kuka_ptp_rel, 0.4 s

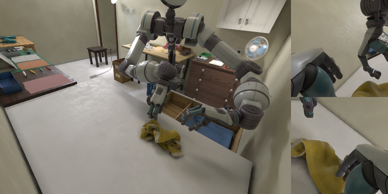R joints 76 1 -63 92 12 -98 67, 714 219 240, -1 0 -100, 100 -6 -1, 42, tips 22 27 153, 30 89 155, 6 89 154. L joints 61 62 -39 77 152 -55 -92, 771 399 306, 35 -61 -71, -34 62 -71, 50, tips 21 -23 153, 30 -93 155, 6 -93 155. Torso joints 450. Base. Camera 1265 421 736, -74 -38 -55, -49 87 5

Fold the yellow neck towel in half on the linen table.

R: PTP_REL {A1 -0.77, A2 -0.38, A3 -0.51, A4 -1.30, A5 -1.05, A6 0.78, A7 1.15}
R: GRIP(41.7)
L: PTP_REL {A1 -2.43, A2 -2.81, A3 3.66, A4 -0.81, A5 -3.73, A6 -0.46, A7 0.82}
L: GRIP(50.7)
